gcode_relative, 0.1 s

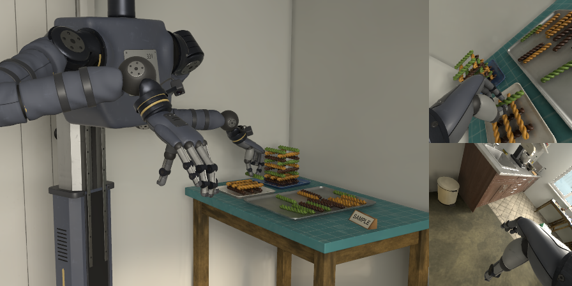R 490 -307 283, 0 0 -100, 100 0 0, 96, tips 15 -12 123, 21 106 124, 4 106 125, -13 107 122, -28 104 102. L 48 682 76, 0 -1 -100, -40 -92 1, 2, tips 15 -34 124, 16 -58 125, 7 -43 66, -10 -41 58, -21 -39 53. Base. Camera 1151 -1181 541, -56 81 -16, 82 57 0

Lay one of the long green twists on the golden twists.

T2 G91 G1 X-7.4 Y8.6 Z-0.1 A0.0 B0.0 C0.0 S0.0
T2 M100 (middle) 0.0 -1.0 -1.4
T2 M100 (ring) -0.8 -0.8 -1.8
